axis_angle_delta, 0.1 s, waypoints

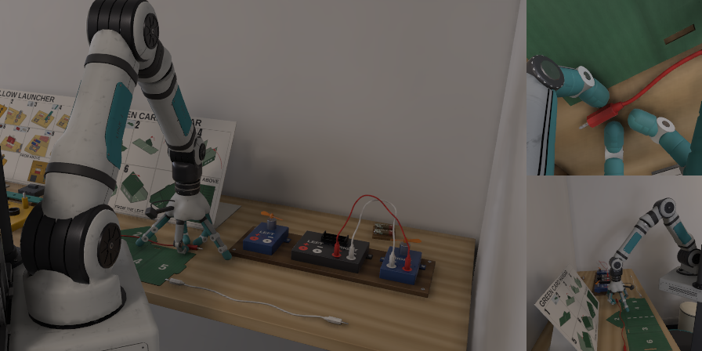R 337 406 2, 0 0 -100, 60 80 0, 26, tips 0 -21 133, 113 -37 129, 12 17 132, -13 17 133, -113 -36 129. Base. Camera 42 -788 617, 36 87 -33, 93 -37 3

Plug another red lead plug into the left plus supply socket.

position: 0.0 0.0 -0.2; rotation: 0.98 0.05 -0.18 0.1; gripper: 2.5; thumb: 0.0 0.0 0.0; index: 0.0 0.0 0.0; middle: -0.1 -0.1 -0.1; ring: 0.0 0.0 0.0; little: 0.0 0.0 0.0
base: 0.0 0.0 0.0
